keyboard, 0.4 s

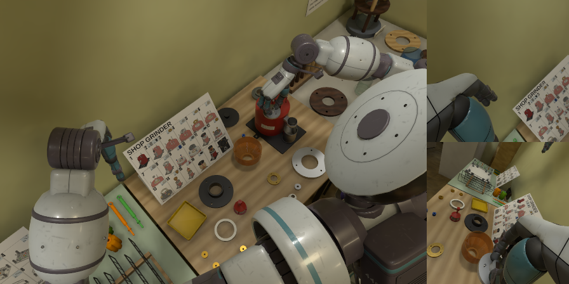R 152 945 741, 0 100 0, -90 0 -43, 11, tips 22 43 153, 33 77 155, 9 72 154. L -342 699 411, 0 100 0, 45 0 -89, 119, tips 21 14 152, 30 -130 154, 6 -130 154. Base. Camera 1208, -7 85 53, 100 9 0

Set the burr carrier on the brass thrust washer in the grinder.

R> d18 f16 w79 x11
